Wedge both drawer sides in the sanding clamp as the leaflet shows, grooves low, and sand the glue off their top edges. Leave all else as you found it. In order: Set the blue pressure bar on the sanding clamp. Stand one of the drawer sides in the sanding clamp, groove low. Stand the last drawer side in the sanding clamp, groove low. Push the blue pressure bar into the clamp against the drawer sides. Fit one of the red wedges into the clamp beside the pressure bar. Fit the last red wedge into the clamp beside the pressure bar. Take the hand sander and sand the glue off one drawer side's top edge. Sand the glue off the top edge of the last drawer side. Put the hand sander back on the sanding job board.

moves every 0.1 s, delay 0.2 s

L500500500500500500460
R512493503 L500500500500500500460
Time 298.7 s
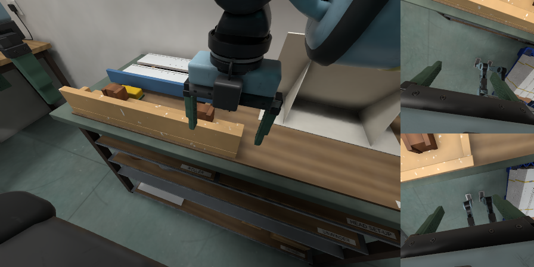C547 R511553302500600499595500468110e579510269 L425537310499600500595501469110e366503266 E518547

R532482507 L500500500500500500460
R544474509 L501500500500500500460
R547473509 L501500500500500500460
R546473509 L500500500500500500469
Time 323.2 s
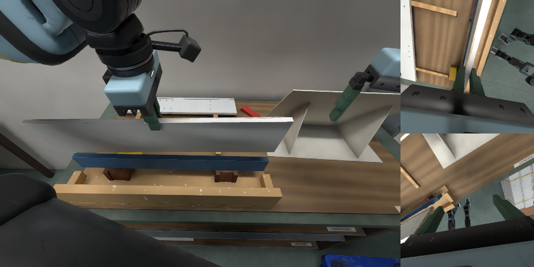C547 R583555309500600499595500468110e621516245 L476558310504599510499510400012e399520311 E518547

L501534494
L500519497
L499505499
hold
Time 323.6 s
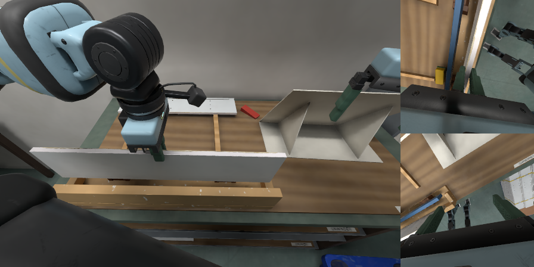C547 R583555309500600499595500468110e621516245 L477574304500600500499500400012e401527313 E518547

hold
L500506498500500499500
L499513497
L498517497501500499500
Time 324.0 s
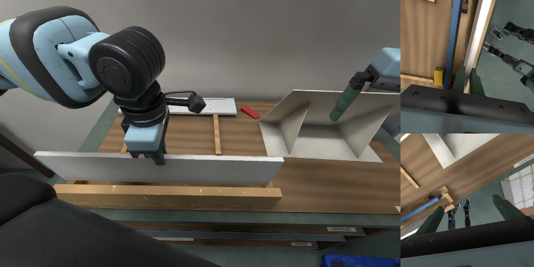C547 R583555309500600499595500468110e621516245 L477576303500600501499501400012e401528314 E518547

L498517497
L499518497
L500518498500500500500
L500515498
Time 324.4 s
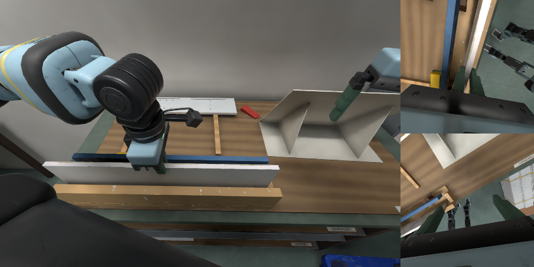C547 R583555309500600499595500468110e621516245 L476584302502600502499502400012e399532314 E518547

L500511498
L500510497
L500513497
L499512497
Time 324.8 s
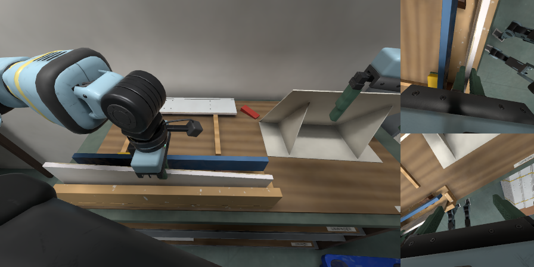C547 R583555309500600499595500468110e621516245 L476589302502600502499502400012e400536314 E518547

hold
hold
L500502499
L501497500e502496501
L504496500500499500500e505493501
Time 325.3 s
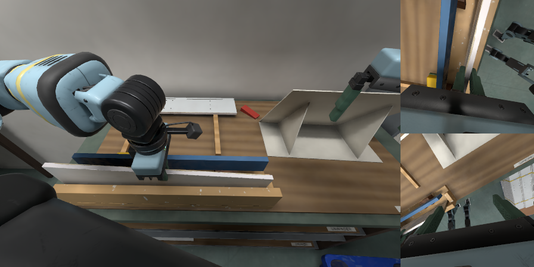C547 R583555309500600499595500468110e621516245 L476590302503600503499503400012e399536314 E518547

L507496500
L508497500
L506500500
L502501501500500499500
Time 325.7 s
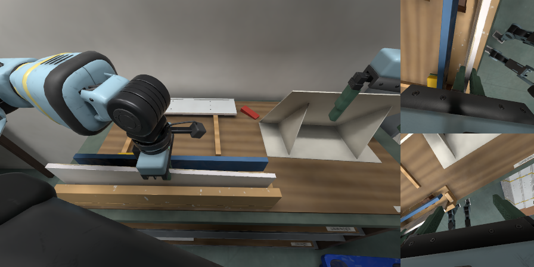C547 R583556310500600499595500468110e621516245 L479591302503600503499503400012e401536315 E518547

L498505499500501497500
L496507498500500496500
L497507499500499497500
L498505499500500499500
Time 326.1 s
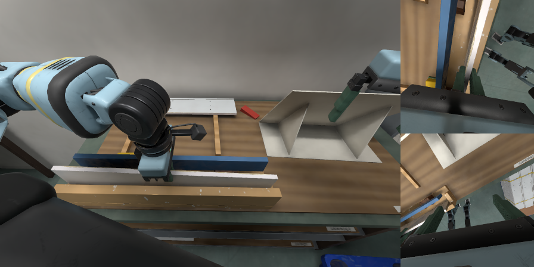C547 R583556310500600499595500468110e621516245 L479593302506600502499503400012e401537315 E518547

L499503499
L500501499500500500500
hold
hold
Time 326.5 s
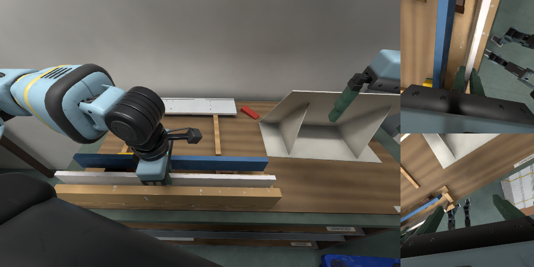C547 R583556310500600499595500468110e621516245 L479595302508600502499503400012e398539314 E518547

L500500500500500500520
hold
hold
hold
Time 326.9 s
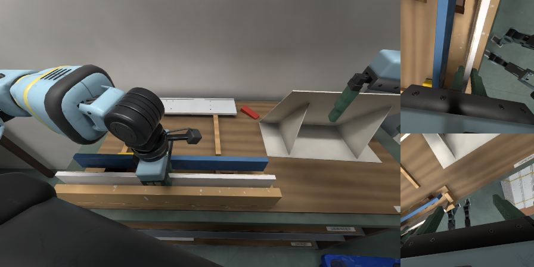C547 R583556310500600499595500468110e621516245 L479596302509600503499503400024e398540314 E518547

R499504499499498500500 L499497500
R495523492496488500500 L499481500
R492540486494478501500 L499466504501500500500
R500536496494480501500 L497469520507500500500
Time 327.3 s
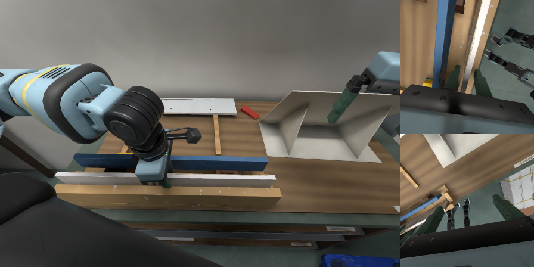C547 R583558309500600498596499472110e621516245 L478594301509600502499503400032e398539314 E518547

R507522508496487501500 L493480538513500500500
R505510509498493501500 L490494553517499500500e489496493
R502503504e499500502 L490504561519499501500e490502495
L493512562520499501500e492507497
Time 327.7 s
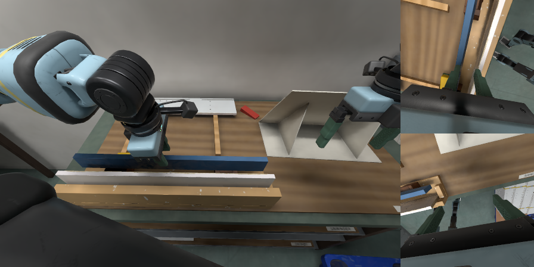C547 R583571308500600490600500497110e622524247 L476582313509598516500516401032e395533312 E518547

L495517561521499500500
L496522559520499501500
R500501500 L497524559520499501500
L499526558520499501500
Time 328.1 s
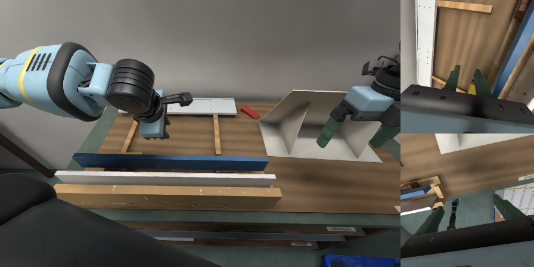C547 R583571309500600490600500498110e621523248 L473587340507589544501544410032e392536310 E518547

L500527556520499501500e510516506
L501526556520499501500
L502524556521500501500
L502521554521500501500
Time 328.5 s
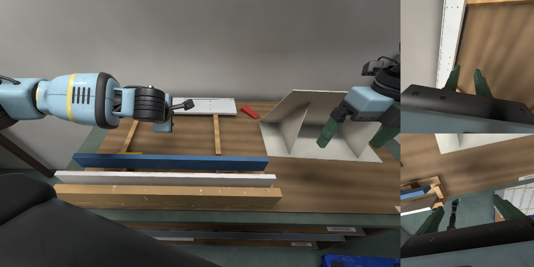C547 R583571308500600490600500498110e621523247 L471598366503573568501569427032e395543312 E518547

L502517548518499501500
L502510528511500501500
L502504508
hold
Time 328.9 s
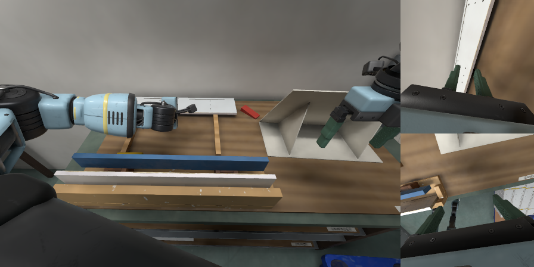C547 R583571308500600490600500498110e621523247 L472606388501552586500586448032e402552315 E518547

hold
hold
hold
hold
L501501500
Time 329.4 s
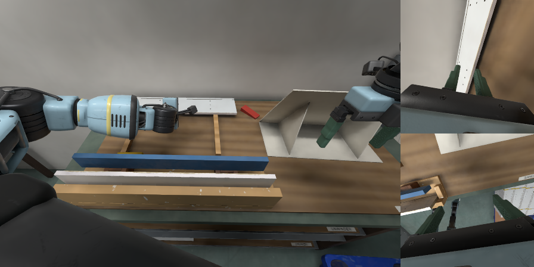C547 R583571308500600490600500498110e621523247 L472606388501550586499587450032e403553315 E518547

hold
Le502497501
hold
hold
L500511507501500500500
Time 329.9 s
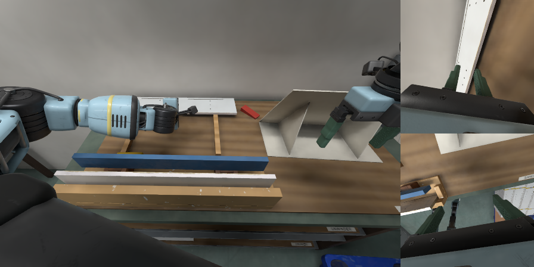C547 R583571308500600490600500498110e621523247 L472607388501550586499586450032e404553315 E518547

L500521514
L500524515
L500520515
L501515514
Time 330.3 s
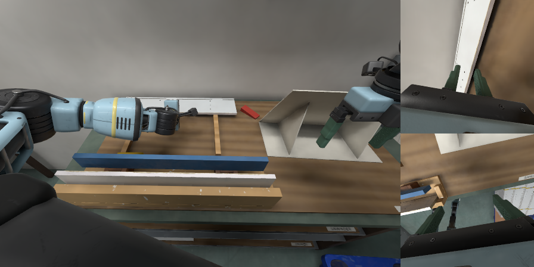C547 R583571309500600490600500498110e621523248 L472612392501549587499587451032e406556316 E518547

L500509514
L500505514
L500503513
L500501508e505498502
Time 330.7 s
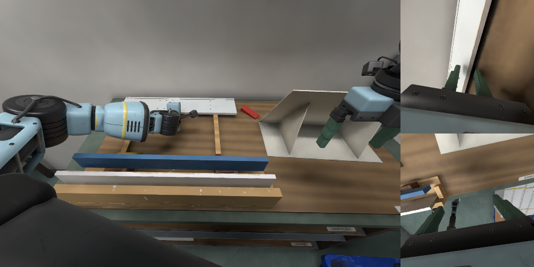C547 R583571309500600490600500498110e621523248 L472618398501549587499587451032e410560317 E518547

Le503497502
hold
L500500499
R500499500500500500460 L500500500501500500468
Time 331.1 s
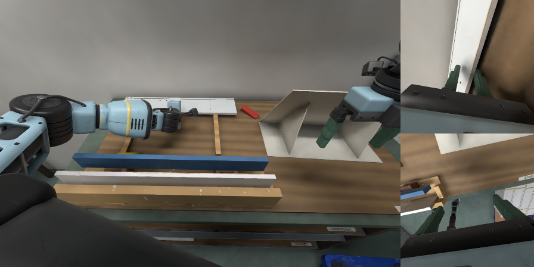C547 R583571309500600490600500498110e621523247 L472619402501549587499587451032e412559317 E518547

R500500500500500500460 L500500500
R500500500500500500460
R500500500500500500460
R500500500500500500460
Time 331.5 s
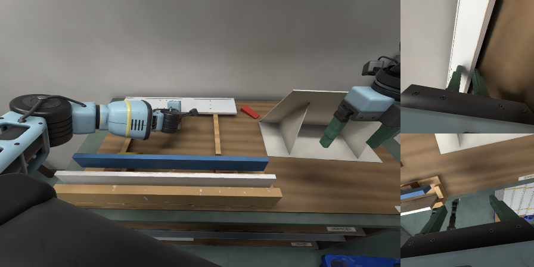C547 R583571308500600490600500498089e621523247 L472619401501549587499587451019e412560317 E518547

R500501501500500500460
R500500501500500500460
R500500500500500500469
hold
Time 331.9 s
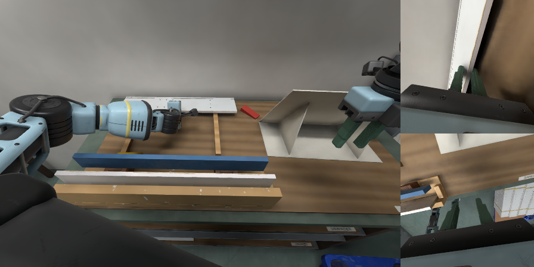C547 R583571309500600490600500498031e621523248 L472618402501547588499588453018e412560317 E518547

hold
R500500501 L500500500
L500488500497500500500
L500475499496500500500
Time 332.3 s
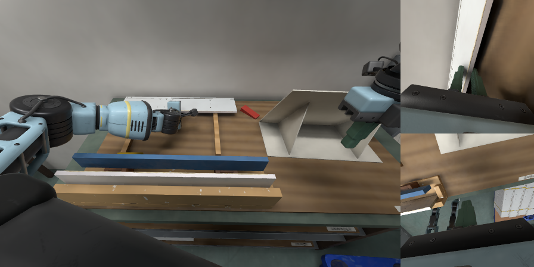C547 R583571308500600490600500498000e621523248 L472618402501547588499588453018e412560317 E518547

L500470497492500500500
L500472494487500500500
L499474492481499501500
L499477489476500501500
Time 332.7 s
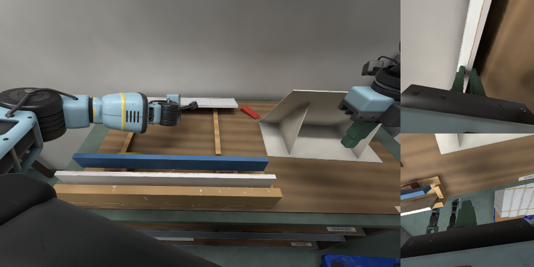C547 R583571309500600490600500498000e621523247 L472610401501551586499586449013e409554317 E518547

L500477487473500500500e505471503
L500475487473500501500
L501472487475500501500
L501470487477499500500
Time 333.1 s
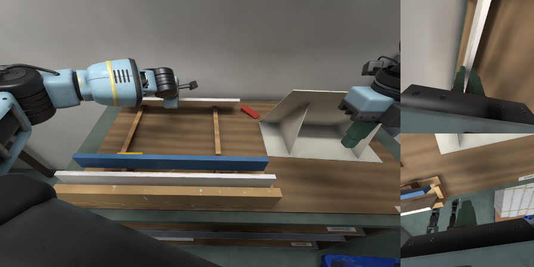C547 R583571308500600490600500498000e621523247 L472599396500577563499563423012e409542318 E518547

L500471487476499500500
L500472486476500501500
L501472481478500501500
L502475475482500500500
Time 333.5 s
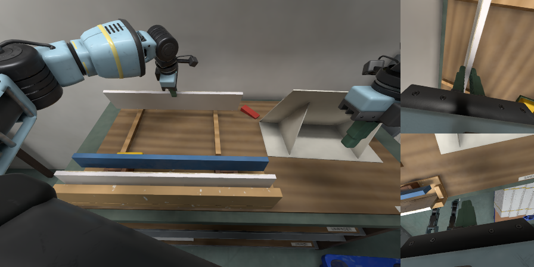C547 R583570308500600490600500498000e621523247 L472588390500596528499528404012e417535320 E518547

L503479465489499500500e492490497
L503484455496499501500e475488494
L503484447498500501500
L504482443
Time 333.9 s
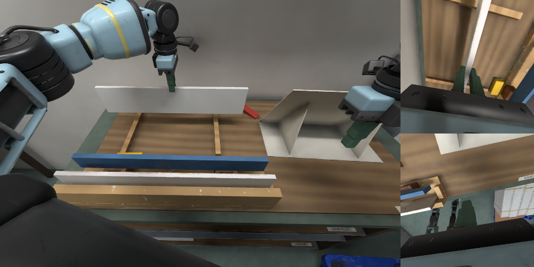C547 R583570308500600490600500498000e621523247 L473578378501600500498500400012e422530320 E518547

L504480443498500501500
Re500501500 L503477443e481489491
L503477443499500500500e483487491
L502476442499500500500e487488492
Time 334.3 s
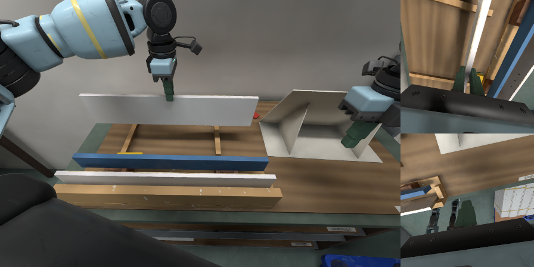C547 R583571309500600490600500498000e621523247 L475571354499600498498498400012e410527317 E518547

L502477443498500500500e491487493
L501481443e492487493
L501485448499500500500e493489494
L500494455e496493496
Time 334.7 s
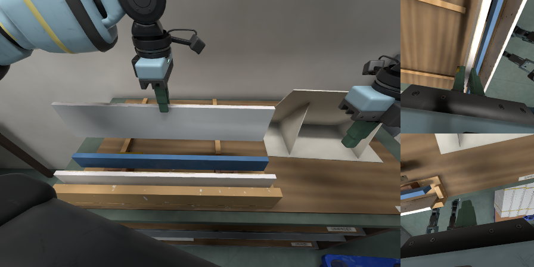C547 R583570308500600490600500498000e621523247 L476561329500600496498496400012e403522313 E518547

L500509469
L500526485499500500500
L500536495
L500537498
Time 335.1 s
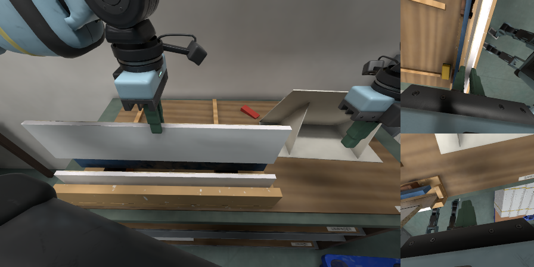C547 R583570309500600490600500498000e621523248 L477560310500600496498496400012e401519312 E518547

L500526498
hold
L500499499
hold
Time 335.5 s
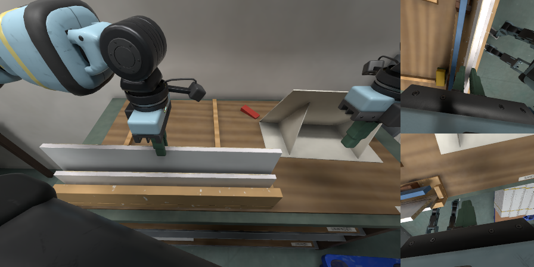C547 R583570308500600490600500498000e621523247 L477575308500600495498495400012e400526313 E518547

L500499500
L501504501
L502511501501499500500e502502501
L502516500e503503502
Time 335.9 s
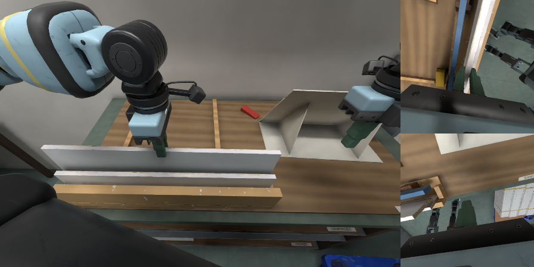C547 R583570308500600490600500498000e621523247 L477575308500600495498495400012e400527313 E518547

L502517499e504507502
L501518499e502509502
L501518499e503509502
L500516498e501506501
